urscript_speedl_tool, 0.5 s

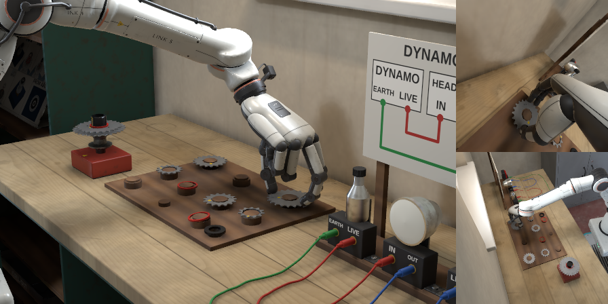R 117 538 1395, 0 100 0, 77 0 -64, 64, tips 21 25 177, 34 109 178, 9 112 178, -14 59 83, -31 58 75. Camera 581, 0 31 95, 100 1 0

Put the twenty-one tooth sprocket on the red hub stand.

speedl(in_tool([-0.007, -0.053, -0.105, -0.06, 0.08, -0.05]), a=5)
rq_move(163)
set_thumb([0.000, 0.004, -0.001])
set_index([0.000, -0.002, -0.002])
set_middle([0.000, -0.003, -0.001])
set_ring([0.001, 0.005, -0.005])
set_little([-0.001, 0.004, -0.006])
